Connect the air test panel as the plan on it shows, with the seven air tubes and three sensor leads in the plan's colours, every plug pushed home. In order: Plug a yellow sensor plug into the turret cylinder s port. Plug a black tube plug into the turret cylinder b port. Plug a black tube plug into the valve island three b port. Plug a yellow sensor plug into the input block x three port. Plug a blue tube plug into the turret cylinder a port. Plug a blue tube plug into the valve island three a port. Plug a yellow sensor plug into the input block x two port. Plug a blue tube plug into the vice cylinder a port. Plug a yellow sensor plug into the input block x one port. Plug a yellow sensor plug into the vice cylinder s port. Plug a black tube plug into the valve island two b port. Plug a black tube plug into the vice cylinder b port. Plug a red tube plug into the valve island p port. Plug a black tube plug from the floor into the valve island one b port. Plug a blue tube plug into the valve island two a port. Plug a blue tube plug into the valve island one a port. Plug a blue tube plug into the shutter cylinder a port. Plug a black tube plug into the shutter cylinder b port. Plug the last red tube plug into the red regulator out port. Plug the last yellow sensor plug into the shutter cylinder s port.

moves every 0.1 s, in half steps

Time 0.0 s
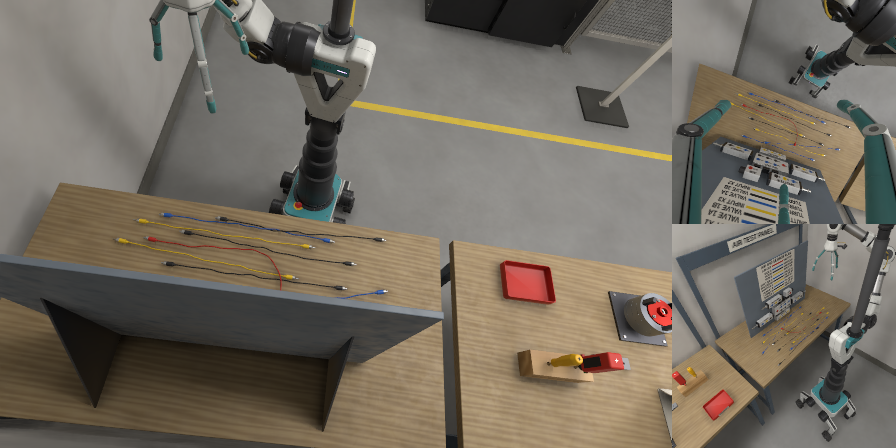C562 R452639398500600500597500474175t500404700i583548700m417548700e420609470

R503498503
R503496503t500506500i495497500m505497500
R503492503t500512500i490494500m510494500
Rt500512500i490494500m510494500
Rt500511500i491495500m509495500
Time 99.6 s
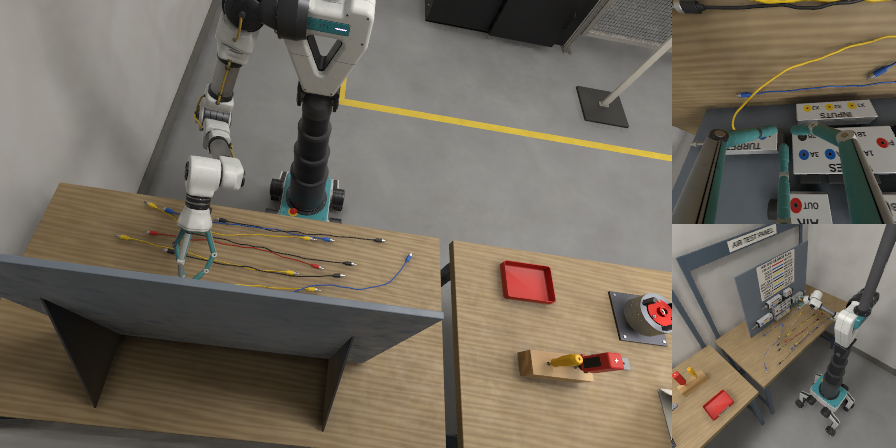C562 R432752328485569429578463449025t500481700i516509699m483510699e433744460

R490504530500544500500
R489506526500546500500
R487508527501546502500
R487506527501546502500
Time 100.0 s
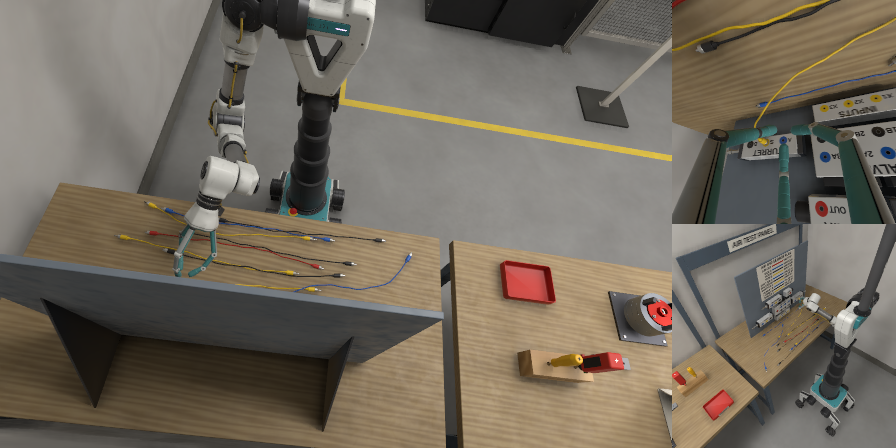C562 R428754334465569436559463428025t500481700i516509699m483510699e443747459

R486506525501546502500
R488508524500546500500
R488508524501546502500
R488506524501546502500
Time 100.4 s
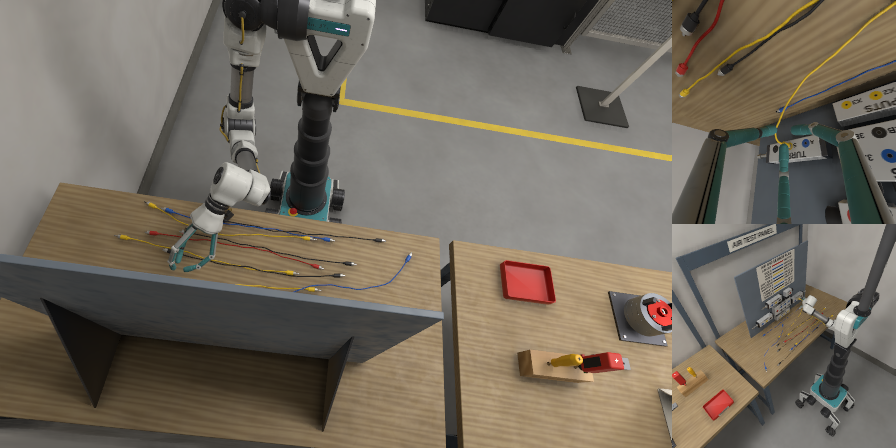C562 R424755339449569448538463415025t500481700i516509699m483510699e453748456

R486506525501546502500
R486508523500546500500
R486508523500546500500
R484506523500546500500
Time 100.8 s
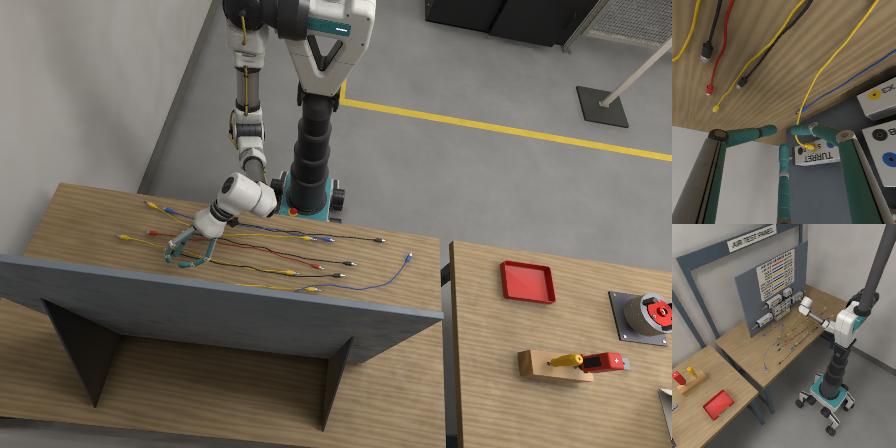C562 R421757343438569462516463408025t500481700i516509699m483510699e460747451

R484506523501546502500
R484506523501544502500
R484508523501544502500
R484508523500544500500
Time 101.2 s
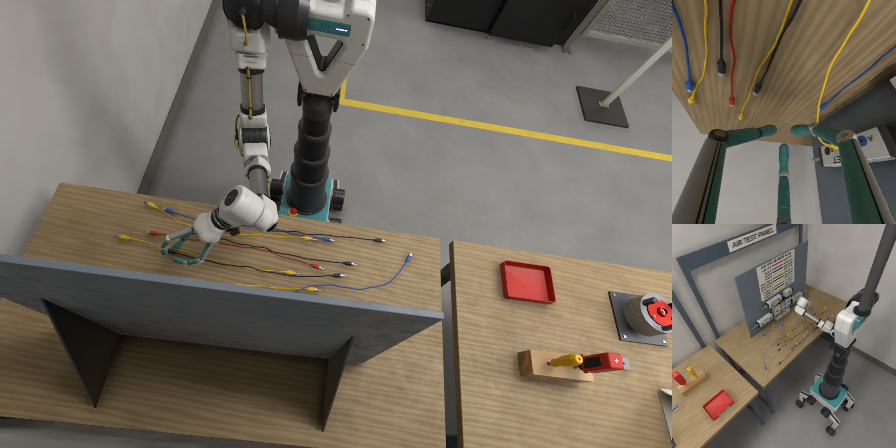C562 R417759348429568482488464408025t500481700i516509699m483510699e466745445

R482512524500546500500e534484459
R480516524500546500500e542482459
R477534529500546500500e536484467
R476548532500542500500
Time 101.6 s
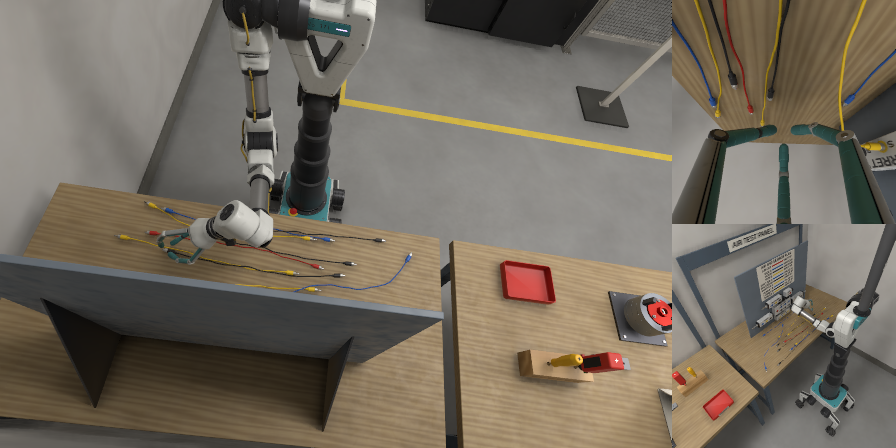C562 R413763354427569502464464414025t500481700i516509699m483510699e472742438

R476564532501532502500
R477568529501522502500
R486558523500512500500
R492540515
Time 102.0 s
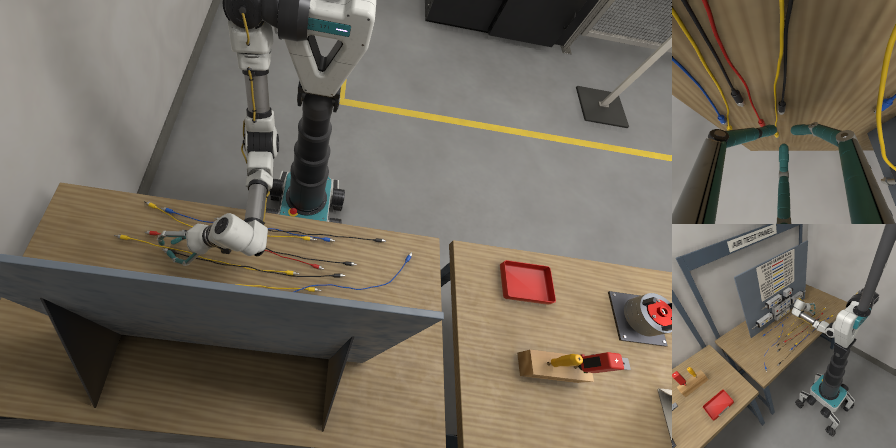C562 R409774359428568512453464420025t500481700i516509699m483510699e473742438

R496522507
hold
R501502504
hold
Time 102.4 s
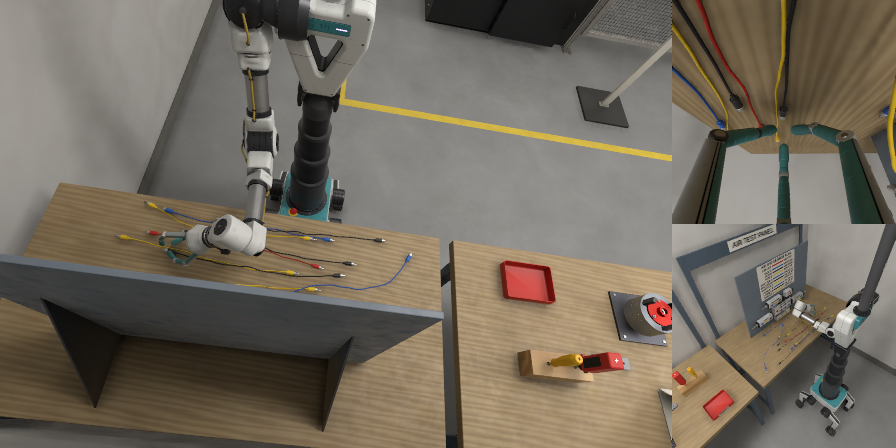C562 R408776360428569512453464420025t500481700i516509699m483510699e473743439

hold
hold
hold
R499512502500498500500
R494530502501496502500
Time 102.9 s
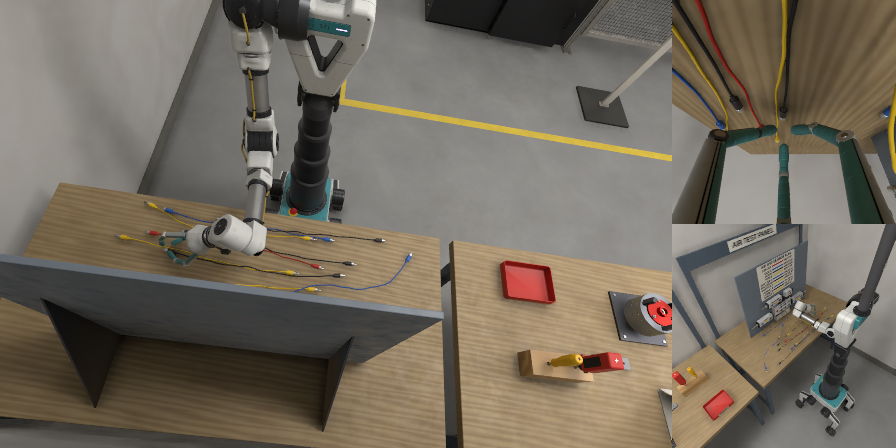C562 R408778360428569511453464419025t500481700i516509699m483510699e473743439

R494544502
R496546501498496501500
R499534498498494501500
R501518498498490501500
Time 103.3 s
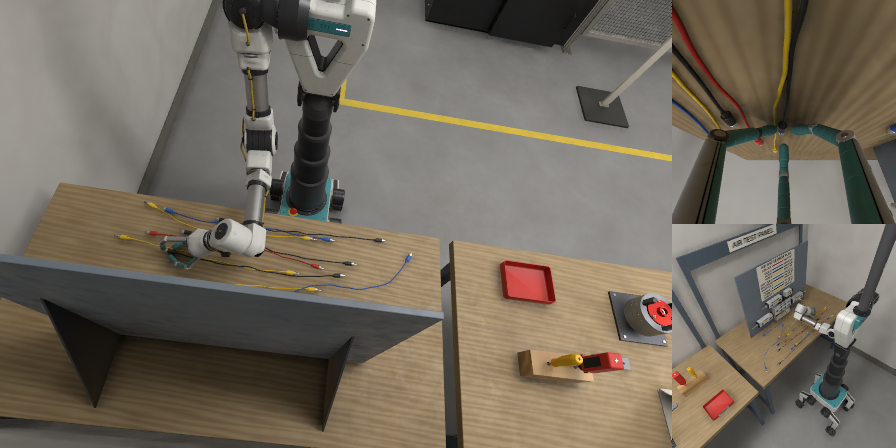C562 R407785359427568509456463418025t500481700i516509699m483510699e472744441

R501506496500488500500
R501500496500488500500
R500498494500488500500
R500498492500488500500
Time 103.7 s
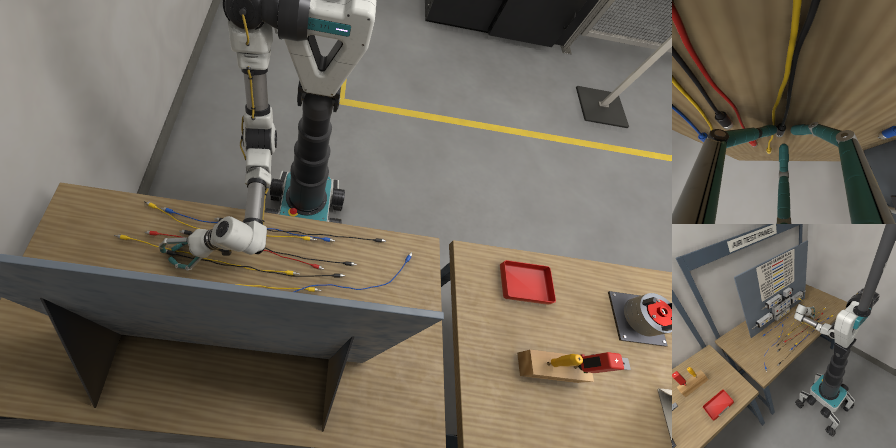C562 R407786358427568504462464415025t500481700i516509699m483510699e471745444

R498498492500488500500
R498498494500486500500
R498498494500486500500t500500499
R499500496498488501500
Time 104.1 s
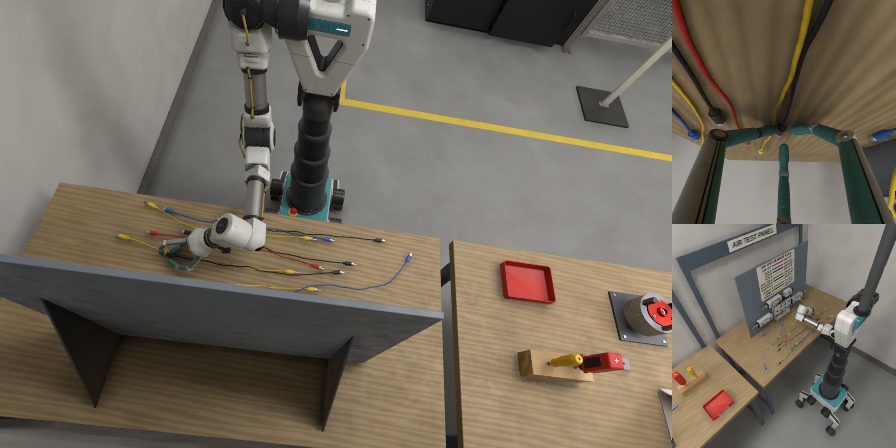C562 R406786356427568498468464412025t500481699i516509699m483510699e470746446

R498504499498492501500
R499510502
R500510506t500500501
R499510504
